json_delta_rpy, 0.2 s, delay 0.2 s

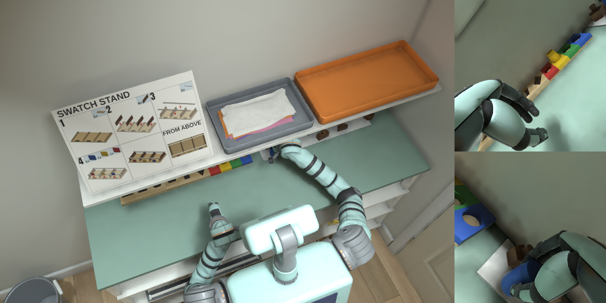R 623 -222 70, 10 0 -99, 99 0 10, 25, tips 12 18 105, 18 55 106, 3 57 105. L 417 101 103, 24 1 -97, -97 -1 -24, 18, tips 13 -24 104, 18 -54 105, 3 -55 105. Base. Camera -141 199 1449, 51 -15 -85, -34 -94 -4

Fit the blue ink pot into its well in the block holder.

{"right": {"position": {"x": 11.6, "y": 26.2, "z": -1.1}, "grip": 0.13}, "left": {"position": {"x": 0.1, "y": 0.3, "z": -0.1}}}
